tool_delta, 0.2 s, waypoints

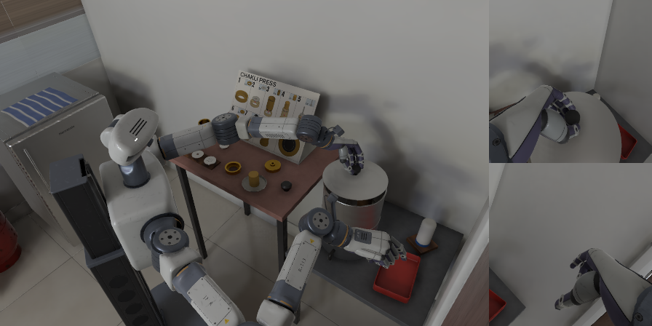R 303 832 558, 49 87 -6, 82 -49 -31, 48, tips 15 2 127, 15 87 125, 7 44 75, -10 40 67, -21 39 60. L 304 832 914, 35 84 -42, -77 0 -64, 26, tips 15 -26 124, 21 -67 126, 3 -67 125, -13 -62 122, -28 -62 110. Base. Camera 1210, -6 65 76, 100 8 0

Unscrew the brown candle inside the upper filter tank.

R500499499500500500497t500503498i500496500m500500500r500500500l501500500 L490516462500500500485t502473491i499515496m501510497r500500500l500500500
